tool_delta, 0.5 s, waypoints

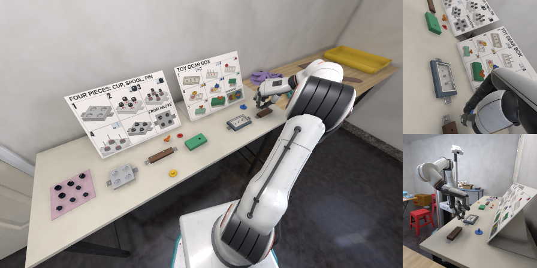R 334 540 682, -2 96 28, -96 -10 27, 0, tips 21 55 177, 23 75 179, 9 62 100, -14 57 89, -31 56 81. Base. Head -15 49. Camera 622, 0 75 66, 100 0 0

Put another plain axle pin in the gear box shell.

R566574490499501498500t500503500i501497499m500500500r500500500l500500501 B500500500
